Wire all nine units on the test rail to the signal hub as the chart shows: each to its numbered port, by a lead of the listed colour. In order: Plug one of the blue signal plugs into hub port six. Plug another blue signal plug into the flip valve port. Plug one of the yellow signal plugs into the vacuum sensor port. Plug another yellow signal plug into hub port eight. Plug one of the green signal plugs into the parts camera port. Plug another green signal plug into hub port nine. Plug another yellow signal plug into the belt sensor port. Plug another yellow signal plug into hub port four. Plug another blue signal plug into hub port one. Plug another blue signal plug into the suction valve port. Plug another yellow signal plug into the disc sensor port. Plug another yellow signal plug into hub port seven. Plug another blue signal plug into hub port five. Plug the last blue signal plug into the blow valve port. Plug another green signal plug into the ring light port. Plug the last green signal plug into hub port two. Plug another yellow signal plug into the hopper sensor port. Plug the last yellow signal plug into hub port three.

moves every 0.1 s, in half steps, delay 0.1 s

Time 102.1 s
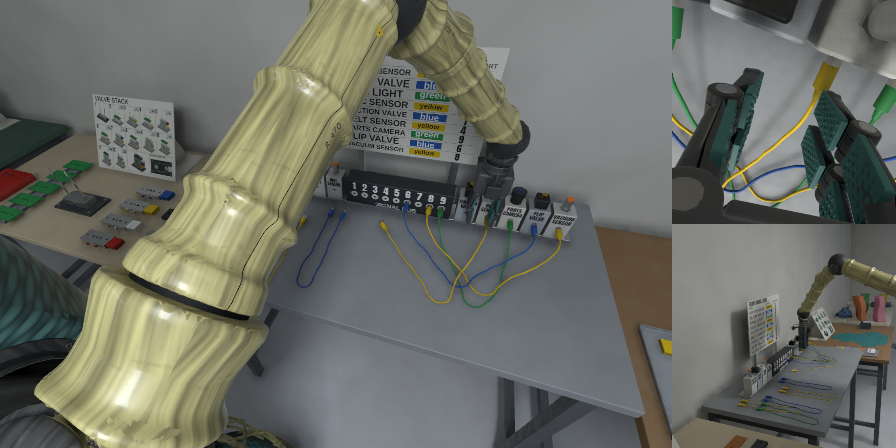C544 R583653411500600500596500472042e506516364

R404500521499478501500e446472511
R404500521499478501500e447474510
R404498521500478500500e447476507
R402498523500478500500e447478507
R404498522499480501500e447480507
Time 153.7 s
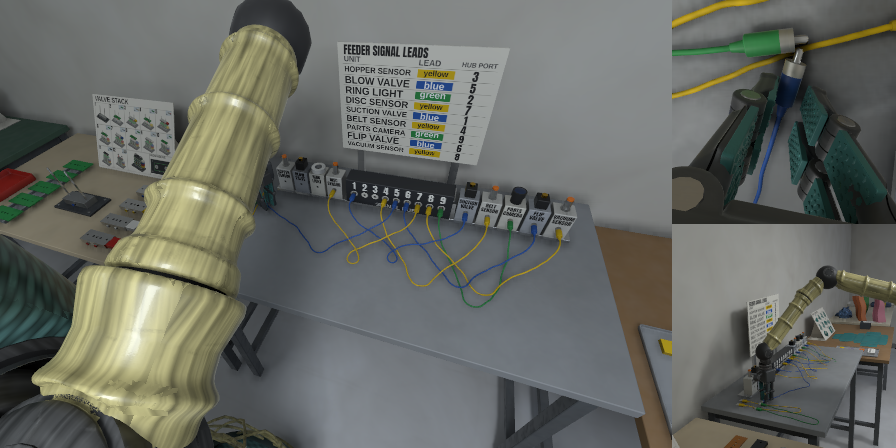C544 R428673459500600499573501569021e472533382

R500498500
R499498499501500499479
hold
R499500501500500500500
R500500500
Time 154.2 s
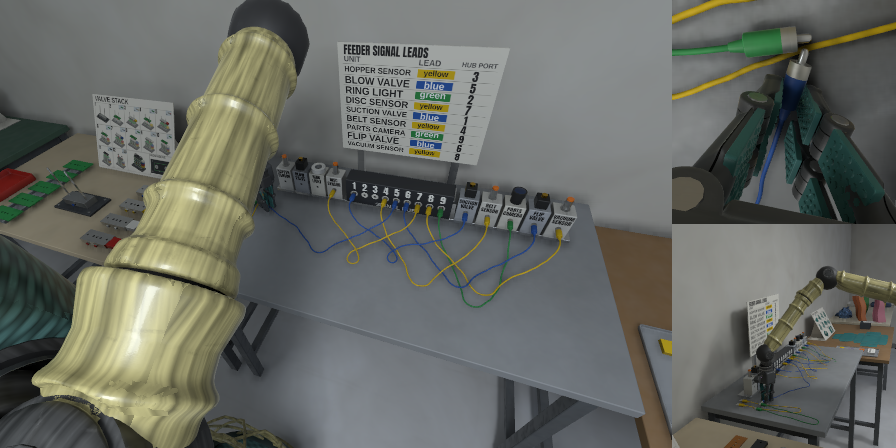C544 R428674459500600500573500569014e471533382

R503498497
R515486487
R525476477500502500500
R529474482500508500500
R527478494500514500500
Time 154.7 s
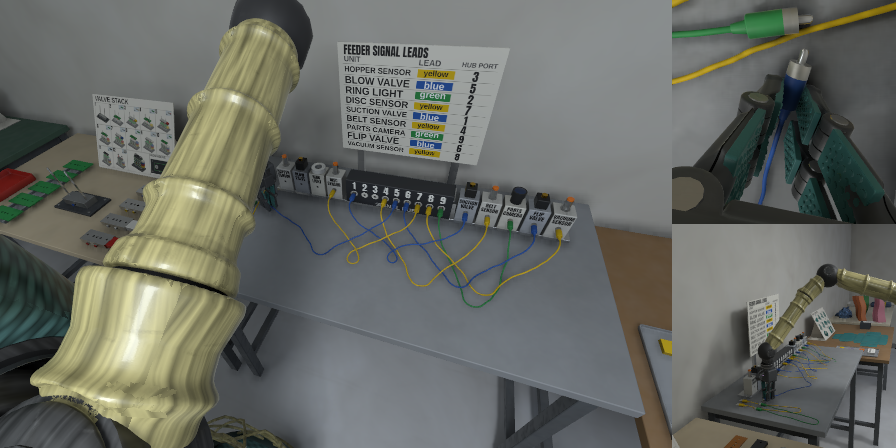C544 R431672456500600500573500568013e473529381

R523484501499524501500
R521490503499532501500
R521490503499536499500
R520488501499536499500e496488496
R518490500500536500500e500488494
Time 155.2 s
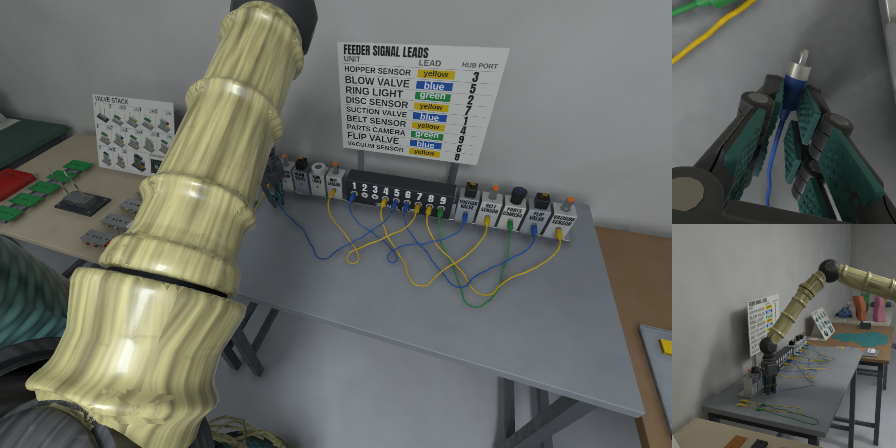C544 R438667456500600500587500549013e475524379

R520492501500536500500e499486496
R520490501500536500500e495486497
R520488501500536500500e493486495
R520490501500536500500e493488495
R521490503500536500500e495488497
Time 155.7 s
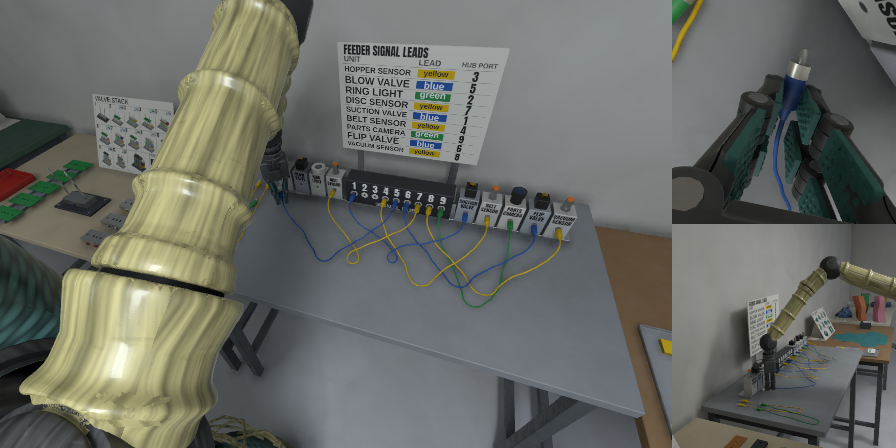C544 R443665456500600500599500516013e474520378

R521492503500536500500e495490497
R523494501500536500500e495490497
R520496501500536500500e493492498
R521496503500536500500e494494500
R523500501500530500500e497496500
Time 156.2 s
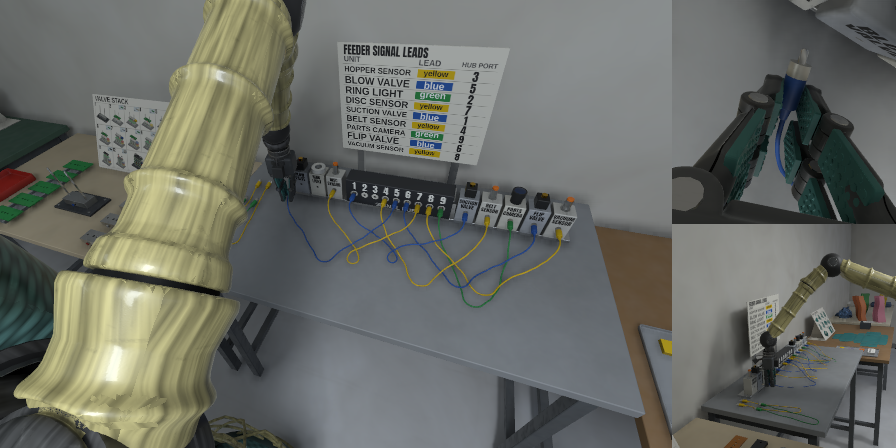C544 R449663457500600500598500482013e472518377

R523500501500524500500e501498499
R516500499
R506500500499504499500
hold
R497500500
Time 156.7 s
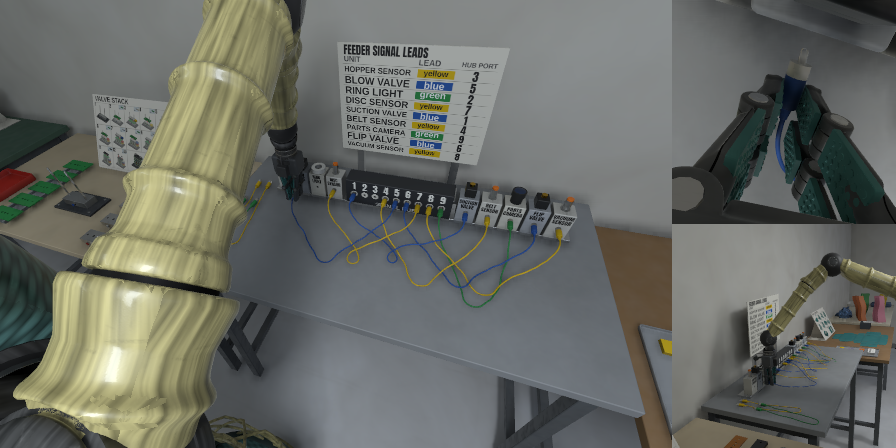C544 R454663457500600500594500465013e472517377

hold
hold
R501498501
R501500507
R499500511
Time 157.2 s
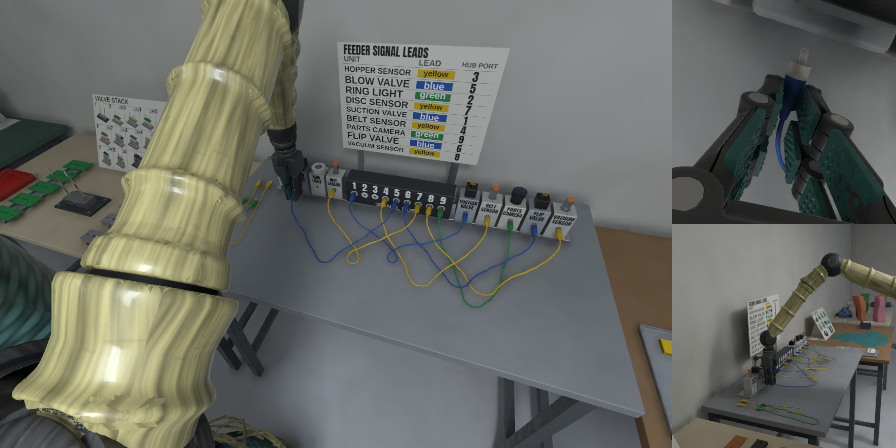C544 R454663457500600500594500465013e472517377

R499500511
R502498511
R504500510
R504500510
R505500512
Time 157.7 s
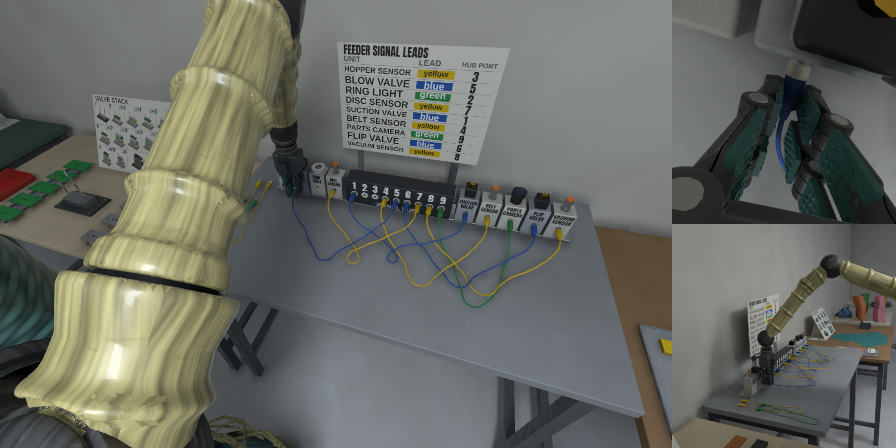C544 R454663460500600499594500465013e472519377

R506500513
R506500513
R508500515503500500500
hold
R503500503
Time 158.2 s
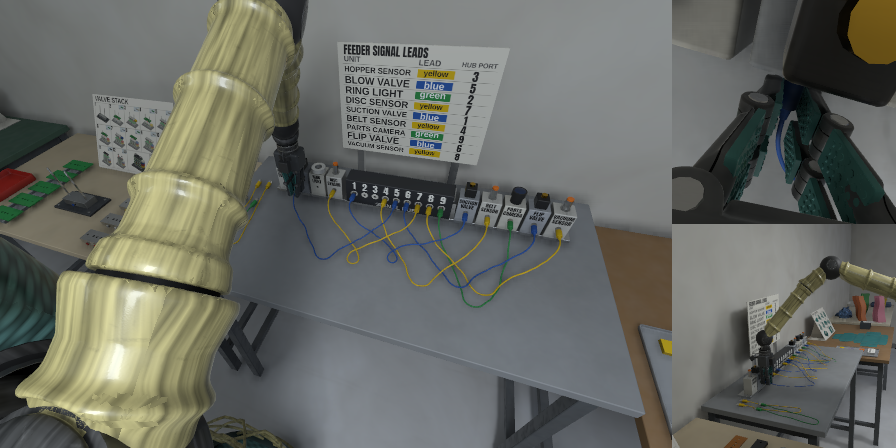C544 R455663462500600499594500465013e473521378

R500500500
hold
hold
R501500499500502500514
R501500499500502500509
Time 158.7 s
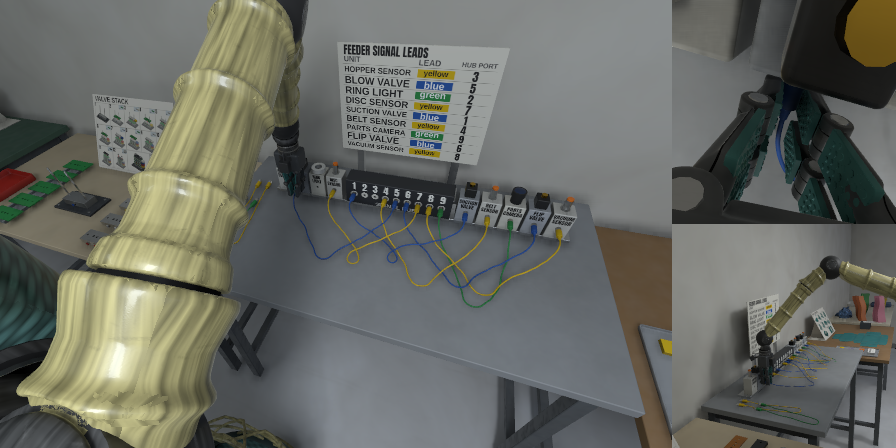C544 R455663462500600500594500465013e473521378

hold
hold
hold
hold
R497486497
